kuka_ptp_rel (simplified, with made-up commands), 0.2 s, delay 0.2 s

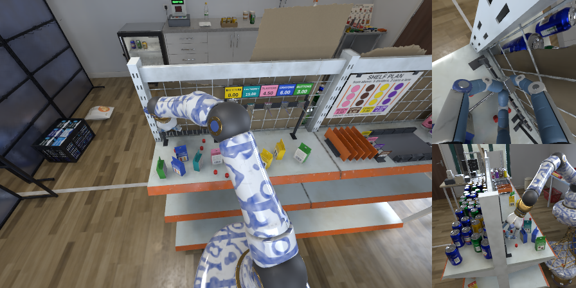R joints -14 46 29 74 -55 45 122, 682 292 116, 55 2 -84, 44 -86 27, 10, tips 0 -11 133, 15 9 149, -10 4 132. Torso joints 558. Base. Camera 19 143 682, 68 -8 -73, -11 -99 0

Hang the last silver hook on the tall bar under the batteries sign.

PTP_REL {A1 6.87, A2 -7.51, A3 1.28, A4 9.22, A5 1.39, A6 -4.55, A7 -1.87}
GRIP(0.0)
SET_torso({t1 1.0})
